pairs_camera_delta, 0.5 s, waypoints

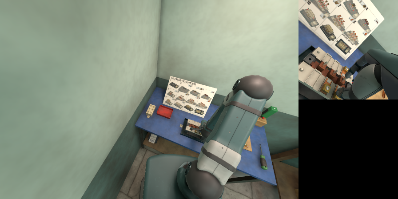R 404 231 878, 8 61 79, 51 -71 49, 15, tips 15 26 125, 15 69 125, 7 44 70. Base. Camera 956, 0 -63 -78

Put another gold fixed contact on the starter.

position x=+131 y=+2 z=-4 rotation rx=+13.8 ry=+12.8 rz=+28.3 grip=-1 thumb thumb_x=+0 thumb_y=+0 thumb_z=+0 index index_x=+0 index_y=-2 index_z=+0 middle middle_x=+0 middle_y=-1 middle_z=+4 | base forward=+0 left=+0 turn_left=+0.0
